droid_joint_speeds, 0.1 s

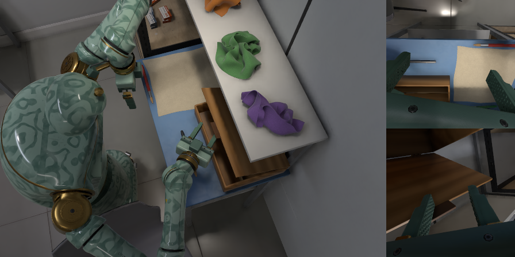R joints 89 44 -68 129 -152 42 -147, 558 1 173, 54 81 -21, -83 56 1, 50. L joints 145 30 -66 117 -94 138 -130, 329 109 299, 0 0 -100, 0 100 0, 110. Torso joints 130. Base. Camera 472 -403 1144, 4 39 -92, 100 -9 0

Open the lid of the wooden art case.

[0.05, -0.20, 0.13, -0.34, 0.11, -0.12, 0.08, 0.55, 0.00, -0.01, 0.01, 0.01, 0.01, 0.00, 0.02, 0.00, 0.000, 0.000, 0.000, 0.00]
